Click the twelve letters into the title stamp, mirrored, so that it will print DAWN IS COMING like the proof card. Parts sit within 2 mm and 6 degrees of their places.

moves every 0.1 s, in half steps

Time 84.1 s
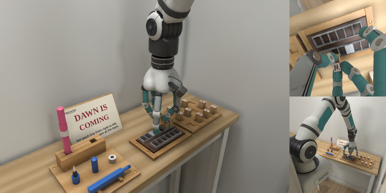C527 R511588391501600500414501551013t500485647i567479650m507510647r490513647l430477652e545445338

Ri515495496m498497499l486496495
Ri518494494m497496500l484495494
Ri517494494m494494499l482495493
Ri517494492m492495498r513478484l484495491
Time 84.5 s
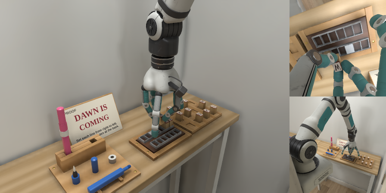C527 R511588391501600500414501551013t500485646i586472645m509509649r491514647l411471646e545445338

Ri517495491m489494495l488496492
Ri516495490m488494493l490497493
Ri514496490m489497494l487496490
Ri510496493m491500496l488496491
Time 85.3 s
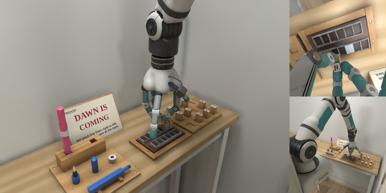C527 R511588391501600500414501551013t500485647i609465631m507511648r490513647l388464630e545445338

R510524503504480501500
R508524501504484501500
R504518499
R502512498
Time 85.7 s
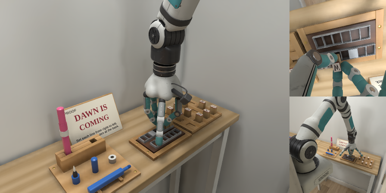C527 R512593392499600502409499542013t500485647i609465631m507511648r490513647l388464630e544447340

R502508498
hold
R504502499
hold
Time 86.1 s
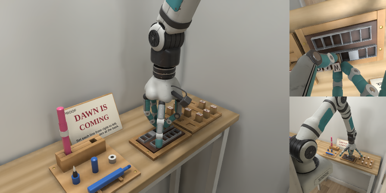C527 R512594392499600502409498542013t500485647i609465631m507511648r490513647l388464630e544448341

hold
R502506498
R502512498
R504516497
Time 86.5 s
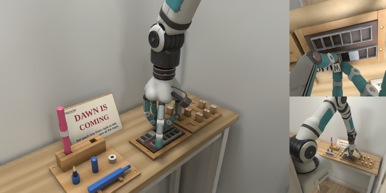C527 R512595392499600502409498543013t500485646i609465631m506511647r490513647l388464630e544449341

R504518497
R504516497
hold
R504504497
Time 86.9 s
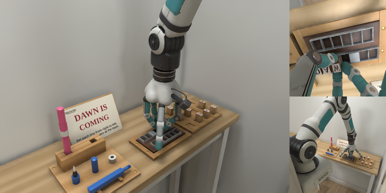C527 R512596392499600503409498542013t500486646i609465631m506511647r490513647l388464630e543450341

R504500499
R502498500
hold
hold
Rt500501497i494502505m505506500r503496497l501500500
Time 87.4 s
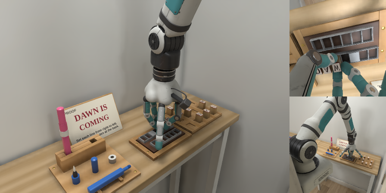C527 R512596392500600502410499543014t500485646i609465631m506511648r490514647l388464630e544449341

Rt500490498i489503508r497504500
Rt500489498i489503508m505506500r497505500
Rt500489498m504506501r496505501
Rt500496501m502502500r499501500
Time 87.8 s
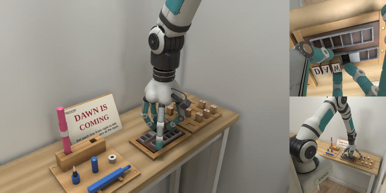C527 R512596392500600502410499543032t500473644i599468639m512519648r486518647l389464630e544449341

Rt500500503r501499500
Rt500503502i499501501
Rt500502501
hold
Rm501500499
hold
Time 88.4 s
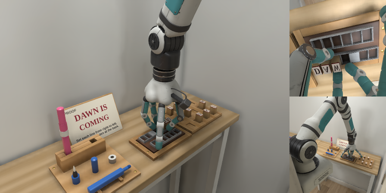C527 R512596392499600502410499543029t500475646i597469640m513518647r487517647l389464630e544449341

hold
R504474499500502500500t500498500i484505506m503503500r497505499l528509516
R507450503i481506506l532510516
R521450531500502500500i481506505l529510512
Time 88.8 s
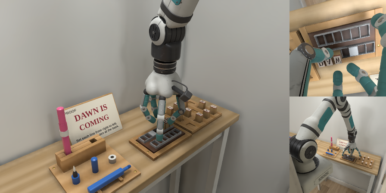C527 R512590393500600502410499543035t500474646i582473645m515520646r485520646l415472644e545446339

R535468558498504500500i486504502l518506504
R538484567i488504501l513504501
R535494560498502500500i489504500l511504500
R532498554500504500500i489504500l511504500
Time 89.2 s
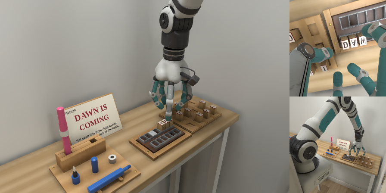C527 R520587407499600501411499545037t500473646i567478646m516521647r484522646l432478646e551448344

R532498554i490503500l511504500
R532500554500502500500i489503500l511503500
R532502554500502500500i489503500l511503500
R527510547500504500500i489504500l511503500
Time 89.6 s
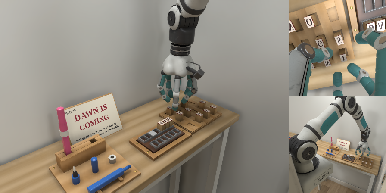C527 R526587419499600501412499547037t500473646i554482646m516521647r484522646l445482646e554453349

R523516535i489504500l511504500
R515520522500502500500i489504500l511504500
R508520511i489503500l511504500
R503512504i489503500l511504500
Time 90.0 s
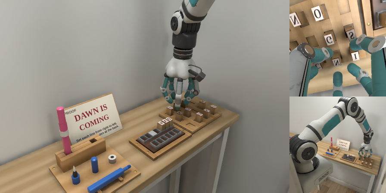C527 R529592423500600500413500549037t500473646i541487646m516521647r484522646l458486646e556459353

Ri489504500l511503500
R502498498i489504500l510503500
Ri489504500l510503500
Rt500503499i497501499m498497499r502497499l502501499
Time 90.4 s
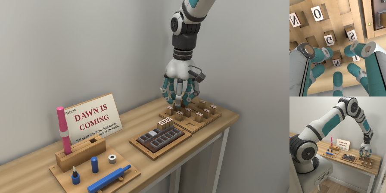C527 R529592423500600500413500549037t500473646i528491647m516521646r485522646l470490646e556459353

R500500500t500501500i499500500m499499500r500499500l499500500
R496506503t500504500i498501500m497497500r502497500l501501500
R493512505t500506501i494502501m496495501r503495501l506502501
R495518505t500509500i491503500m494492500r505493500l509503500
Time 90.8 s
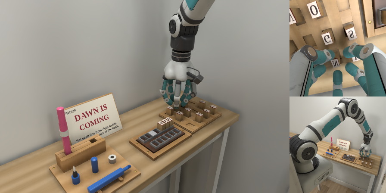C527 R528594424500600500413500549027t500479647i525492647m512517647r487518647l472491647e555461354

R500522502t500508500i489503500m497496500r506492500l511503500
R502514500i489503500m497495500r503496500l511503500
Rt500499500i494502500m498497500r500500499l511503500
Ri495502500r500500499l505502500
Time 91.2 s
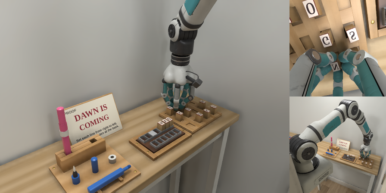C527 R528597424500600500413500549017t500483647i515495647m509512647r490515647l484494647e554464355

Rt500506497i492503496m495494496r505492496l506502496
Rt500518491i479507486m487483486r514480487l519506487
R502494500t500524485i471509476m482475476r519473477l528510477
R502484500t500518489i479506485m486482484r515478483l522507485
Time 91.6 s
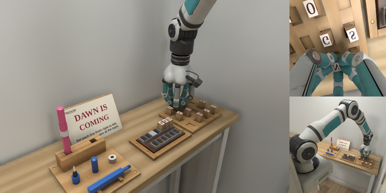C527 R528596424500600500413500549012t500485646i510497645m507509645r492514646l486495645e554463355

R502472498t500517490i482505487m488484486r513479484l520507486
R501460496t500516491i483505489m488485488r513479485l520506487
R496452488
R483462464l519506488
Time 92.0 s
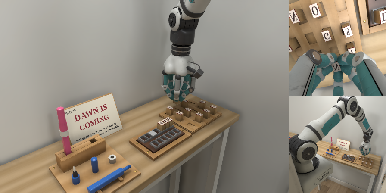C527 R527588422499600501413499549012t500485646i511497645m507509645r492514646l486495645e555458352

R467476438500502498500i484504489m488486488r512480486
R456490419
R453496412t500516491i484504490m489487489r511480486l518506489
R455498411i485504490
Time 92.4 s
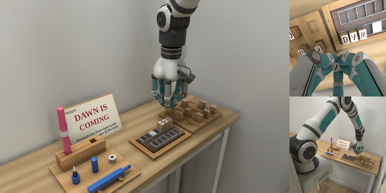C527 R517586405501600501413500549012t500485646i511497645m507509645r491514646l485495646e550449345

R458498417
R464500428t500515491
R469502442i486503491m489488490l517506489
R480506458
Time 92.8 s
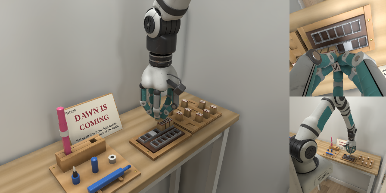C527 R509587390501600500413500549012t500485646i511497645m507509645r491514646l485495646e545444338

R488508475
R496506488
hold
hold
hold
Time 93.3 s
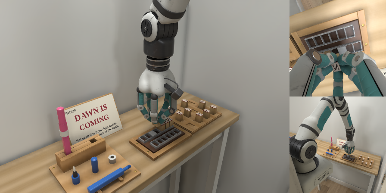C527 R508588388501600500413500549012t500485646i511497645m507509645r491514646l485495646e543445337

Rt500516491i507498500m497496500l493498500
Rm495494499
Ri515495506l483494506
Ri517495506m493494498r511480486l483494506
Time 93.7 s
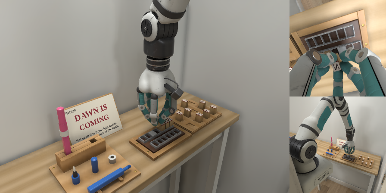C527 R508588388500600500413500549012t500485647i522493648m507508648r491513646l474491649e543445337

Ri517494506m492495497l483494505
Ri518494504m491495495l482494503
Ri518494503m491497495l482494502
Ri518494502m493500497l482494501
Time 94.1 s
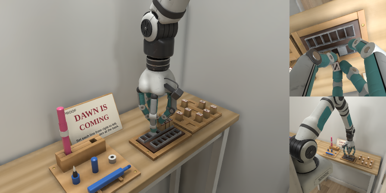C527 R508588388500600500413500549012t500485647i543486654m506508648r490513646l453484653e543445337

Ri518494500m494502497l482494499
Ri519494500m495503498l481494499
Ri519494498m495503497l482494497
hold
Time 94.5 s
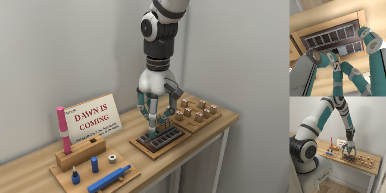C527 R508588388500600500413500549014t500485647i566479653m506511647r491513646l431477652e543445337

Ri507497497m499496499l492498496
Ri516495495m499492499l482495494
Ri518494494m499491499l482495494
Ri518494494m497492498l483494493
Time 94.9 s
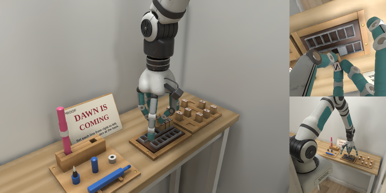C527 R508588388500600500413500549012t500485647i583473648m509507648r492514646l413472646e543445337

Ri517494492m494492496l483494491
Ri514495492m491494495r510479486l484494490
Ri512496493m490498495l485495490
Ri511497492m490503496l488496490
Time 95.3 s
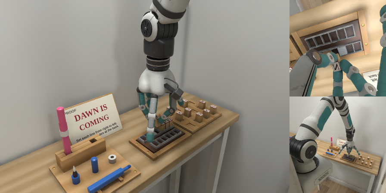C527 R508588388500600500413500549012t500485647i600467639m507507648r491513646l394465634e543445337

Ri510497492m490506497r511480486
Ri509497492m490507497
hold
hold
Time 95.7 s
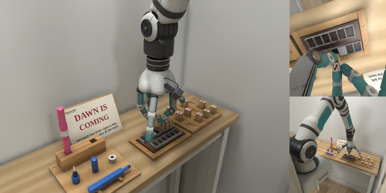C527 R508588388500600500413500549015t500485647i609464631m503515647r489513647l390464630e543445337

R504510501500492500500
R506522501500482502500
R506524501500486502500
R504518499
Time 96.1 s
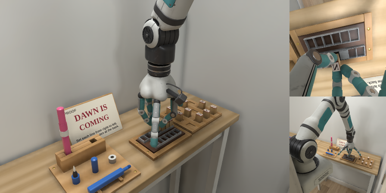C527 R508593389500600500409500542016t500485647i610464630m503516647r489513647l390464630e543447339

R502512500
R502508500
R502504500
hold
hold
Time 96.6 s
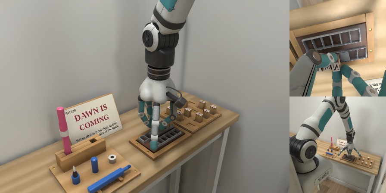C527 R508594389500600500409500542016t500485647i610464630m502516647r489513647l390464630e542448339

R502506500
R502512500
R502516498
R502516498
